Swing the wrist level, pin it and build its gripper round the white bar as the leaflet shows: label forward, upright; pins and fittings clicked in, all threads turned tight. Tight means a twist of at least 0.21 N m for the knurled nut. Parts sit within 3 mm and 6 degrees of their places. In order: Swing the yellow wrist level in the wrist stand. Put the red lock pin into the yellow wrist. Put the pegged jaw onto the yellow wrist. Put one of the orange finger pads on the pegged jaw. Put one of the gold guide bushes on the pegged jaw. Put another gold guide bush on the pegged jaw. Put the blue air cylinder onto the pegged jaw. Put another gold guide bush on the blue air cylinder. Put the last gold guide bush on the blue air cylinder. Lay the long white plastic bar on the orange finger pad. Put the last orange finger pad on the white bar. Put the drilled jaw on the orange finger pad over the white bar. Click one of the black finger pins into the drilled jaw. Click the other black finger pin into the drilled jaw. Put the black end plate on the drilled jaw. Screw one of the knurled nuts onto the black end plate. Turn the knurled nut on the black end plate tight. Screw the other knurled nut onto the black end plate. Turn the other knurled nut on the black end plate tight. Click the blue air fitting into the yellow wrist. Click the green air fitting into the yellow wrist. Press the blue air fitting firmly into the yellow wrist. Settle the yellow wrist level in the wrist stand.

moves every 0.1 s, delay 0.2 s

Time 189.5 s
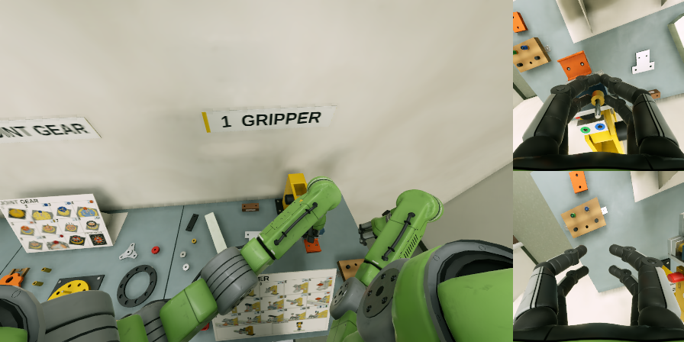C549 R608662309500600500404500527032t518476647i518524647m482524647r482476646e554614255 L545659317500600499404500527000t518508646i518495646m482483646r482516646e485607269

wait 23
Li500502499r500496499
Lt500505500i500495500m500500499r500500499
Lt500513500i500484500m500496500r500505500
Lt500515500i500481500m500494500r500508500
Lm500494501
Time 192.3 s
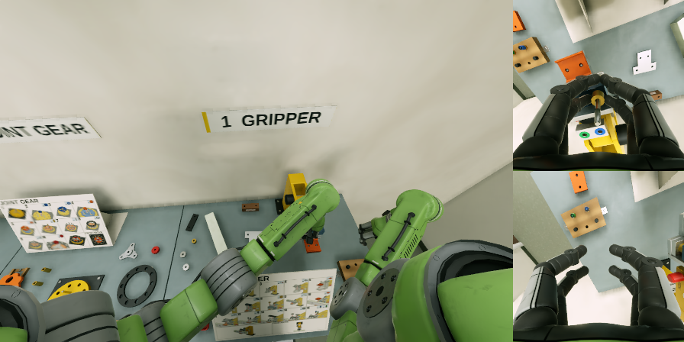C549 R608662309500600500404500527032t518476647i518524647m482524647r482476646e554614255 L545661317500600499404500527000t518510646i518494646m482482646r482516646e485608269

hold
L499500499
Lt500500501
hold
hold
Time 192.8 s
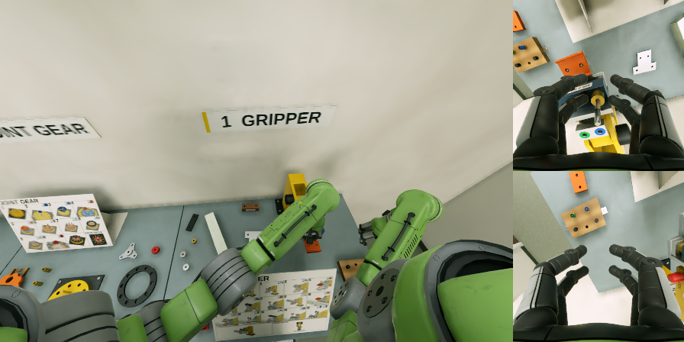C549 R608662309500600500404500527032t518476647i518524647m482524647r482476646e554614255 L545661317500600499404500527033t518524646i518476646m482476647r482524646e485608269

hold
L499491499
L497483500
L488479507500498499500
L477480517500495500500
L466487526500492500500
